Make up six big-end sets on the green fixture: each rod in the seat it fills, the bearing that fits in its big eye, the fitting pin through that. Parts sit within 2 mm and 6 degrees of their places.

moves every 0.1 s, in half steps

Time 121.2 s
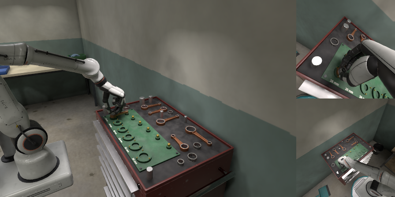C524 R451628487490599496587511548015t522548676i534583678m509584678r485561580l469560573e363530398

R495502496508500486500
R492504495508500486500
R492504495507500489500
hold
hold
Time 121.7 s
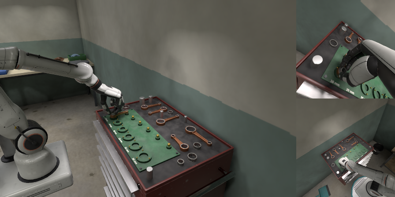C524 R450629486499600502588500548015t522548676i534583678m509584677r485561580l469560573e358532392

R502502499500500500500
hold
hold
Rt500508498i499496499m500497499
Rt500503500i500499500m500499500
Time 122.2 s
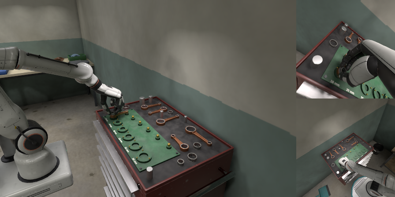C524 R450629486499600502588500548015t522547677i534583678m509584677r485561580l469560573e358532392

Rt500499500i500501500m500501500
Rt500499500i500501500
Rt500499499i500502500m500503500
Rt500498500i500503500
Rt500496500i500506500m500507501r500499502l500499502
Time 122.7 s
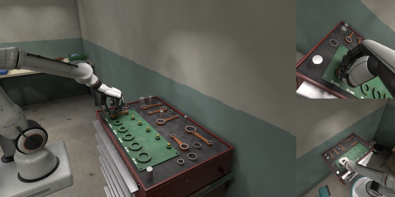C524 R450629486499600502588500548021t522544677i534586678m509585677r485561580l469560573e358532392

Ri500506500m500508501r500500505l500500504
Rt499498500i499504500m500508501r500498505l501498505
Rr501496506l502497508
Rm500500501r501497506
R499498498m500498500r500498505l501498504
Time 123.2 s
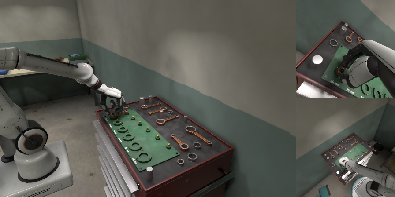C524 R450629486499600502588500548030t522541677i533591678m509593678r486557589l470556582e359532392

Rl500500502
Rr500500503l500500502
hold
R502498499r500501502
R504484500
R512470497500504500500t500503500i500497500m500497500
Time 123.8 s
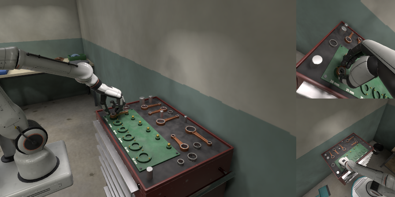C524 R450628486499600501588500548029t522541677i533591678m509592678r486557593l470556584e358532392

R539464495500512500500t500505500i500495500m500495500r500500501
R569468490500520500500
R592480490500526500500t500504499i500499500m500499500r500500499
R600494487502528499500t500501500i500499500m500499500r499500500
R605500487501530497500r500500501
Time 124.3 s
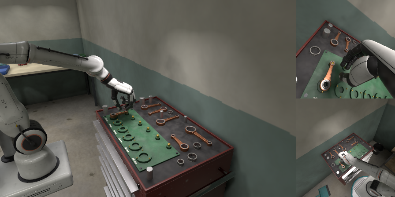C524 R469621484499600503595500531019t522547676i533587678m509588678r486557593l470556584e365530402

R605500487501532497500r500500501
R606500488501532497500
R605500487500530496500i500501500
R606498486500530496500
R606498486501532494500
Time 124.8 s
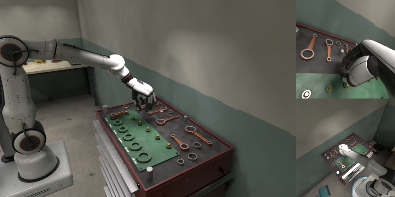C524 R498621481499600503600501502019t522546677i533587678m509587678r486557594l470556585e384529417

R605500487501532494500
R603500488500530496500
R605500487500530496500
R605500487500530496500
R605500487500532496500
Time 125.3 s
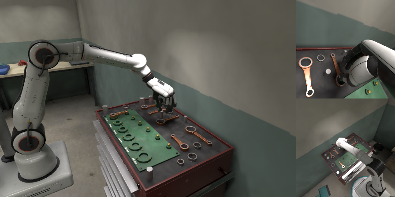C524 R527621478501600504597500474019t522546677i533587678m509587678r486557594l470556585e405536428

R605504487500532496500
R601510489501530494500
R592514490501526494500
R566512492500520496500
R538508493500512496500
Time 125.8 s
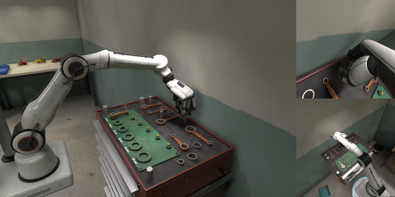C524 R552624475503600504587499450019t522546677i533587678m509587678r486557594l470556585e427550437

R517502497
hold
R498498501499500498500
hold
hold
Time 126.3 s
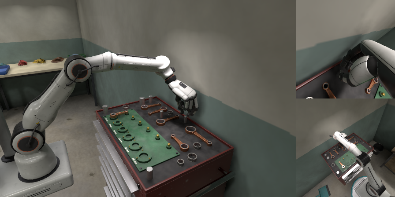C524 R554625475505600503585498448019t522546677i533587678m509587678r486557594l470556585e429552438

hold
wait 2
R496496498
hold
R497498499
hold
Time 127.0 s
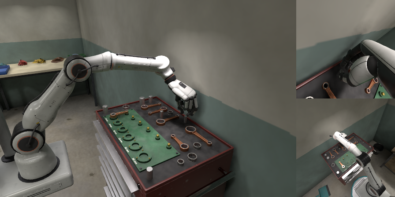C524 R554625475505600503585497448019t522546677i533587678m509587678r486557594l470556585e428552438

hold
R499506498
R499514498
R499520498
R499520498
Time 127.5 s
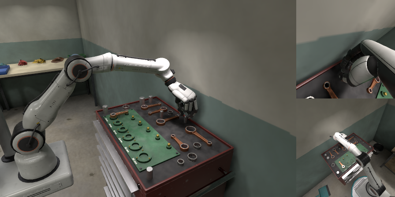C524 R554628475505600503585497448019t522546677i533587678m509587678r486557594l470556585e429552438

R498518497
R498512497
R499504498
hold
Rt500503500i500497500m500497500
Rt500505500i500495500m500495500
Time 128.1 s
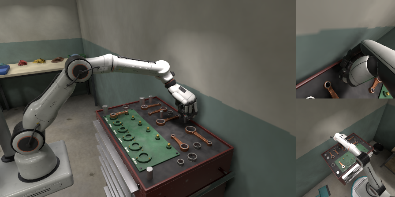C524 R554631475505600503585497448018t522547677i533586678m509586678r486557594l470556585e429552439

Rt500505500i500495500m500495500
Rt499505500i500495500m500495500
Rt499505500i500495500m500495500
Rt500500499i500495500m500500499
Rt500503499i500499499m500498499
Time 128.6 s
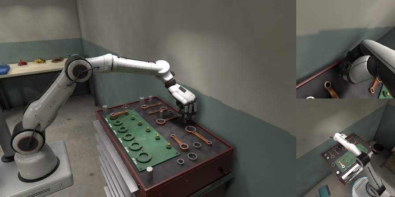C524 R554630475505600503585497448008t521551677i534579679m509581678r486557594l470556585e429552439

Rt500507498i499498499m500497499r500500498l501500499
Rt501510498i499498499m500495499r500500496l501500496
Rr500500496
Rr500500496l501501496
Ri499496499m499495498r500500496l501501496
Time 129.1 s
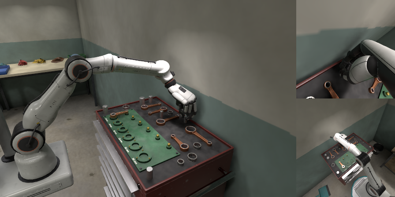C524 R554630475505600503585497448006t522553677i534580678m509581679r486557590l470556580e429552439

Rr500500496
Rr500501496l500501497
Rr500501496l500501497
R497496499
R494474499m500496498r499501497l500501497
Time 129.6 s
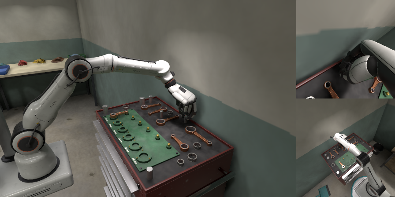C524 R554630475505600503585497448006t521553677i533579678m509580678r486557583l470558575e429552439

R486448500500496500500
R459430502500490500500r500502498l500501498
R430432506500484500500
R408454510500478500500t500509497i499496498r500502499
R398484509500476500500m500495498r499502499
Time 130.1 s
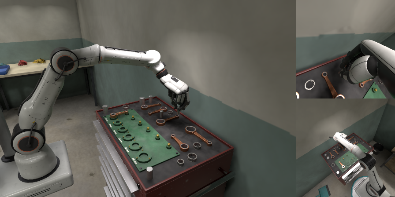C524 R541616476505600504591497458006t521553677i533579678m509580678r486559581l469559573e415541433

R394500512500476500500t501511497i499495498r499502499
R393498510499476503500
R393498510499474503500r500501499
R393498510499474503500m500494497
R393498510501474502500
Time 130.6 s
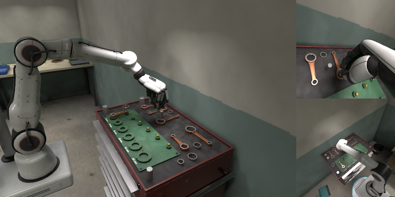C524 R512616480505600504598496481005t522553677i534579678m509580678r486561580l469559572e391531422

R394498512501476502500
R393498510499476503500
R396498511500474504500
R394500512500474504500
R393500510499474503500
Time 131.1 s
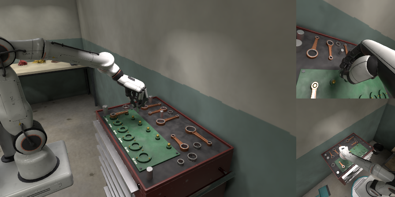C524 R483616483505600505600495505005t522553677i534579678m509580678r486561580l469559572e372529408

R391500511499474503500
R394502512502474503500
R399510511502476503500
R409514509500478504500
R433512509500482504500
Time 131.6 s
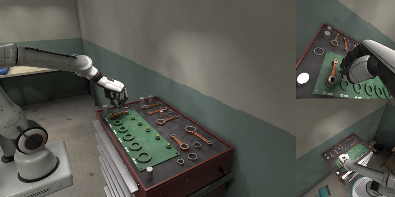C524 R455618486504600506596494527005t522553677i534579678m509580678r486561580l469559572e358533390

R459510506500490504500
R482506502499496503500
R496500500499498503500
hold
hold
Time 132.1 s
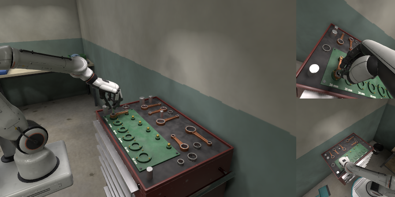C524 R449620486503600506595496532005t522553677i534579678m509580678r486561580l469559572e357534387

hold
R502498499
R504498500
hold
hold
